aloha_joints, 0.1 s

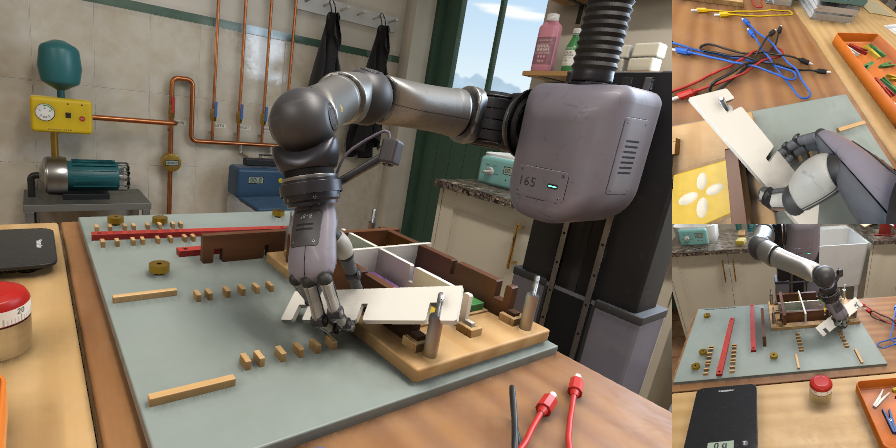R joints 94 14 77 62 116 70 -165, 524 59 54, -58 -1 -81, 67 56 -49, 39, tips 13 14 104, 20 66 105, 6 66 105, -8 33 54. Torso joints 756. Base. Camera 802 421 261, -55 -80 -25, -84 54 12
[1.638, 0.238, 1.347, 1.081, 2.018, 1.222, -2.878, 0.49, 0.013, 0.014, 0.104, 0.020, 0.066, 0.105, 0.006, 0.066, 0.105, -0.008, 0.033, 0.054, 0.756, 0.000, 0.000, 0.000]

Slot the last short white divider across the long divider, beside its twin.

[1.644, 0.240, 1.349, 1.086, 2.020, 1.226, -2.874, 0.30, 0.014, 0.033, 0.100, 0.019, 0.055, 0.104, 0.004, 0.055, 0.102, -0.008, 0.033, 0.052, 0.756, 0.000, 0.000, 0.000]
